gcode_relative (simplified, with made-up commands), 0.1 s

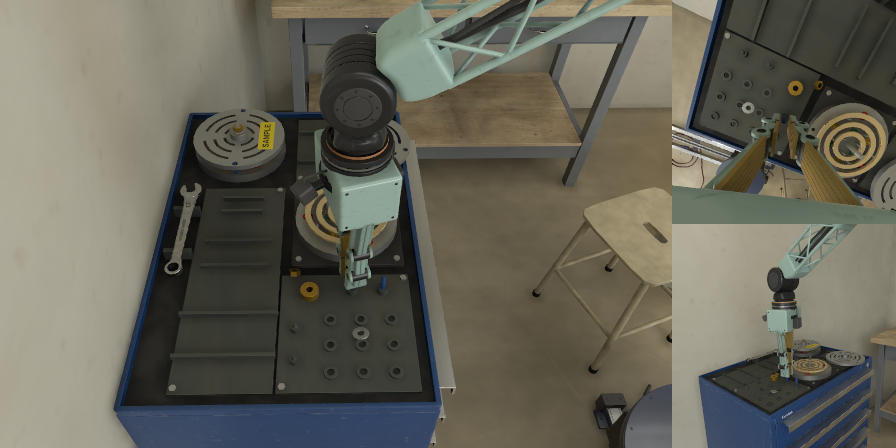R 956 -68 59, 0 0 -100, 27 -96 0, 16. Camera 991 469 763, -1 -67 -74, -100 1 0

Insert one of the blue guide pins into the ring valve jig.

G91 G1 X0.2 Y0.3 Z-1.3
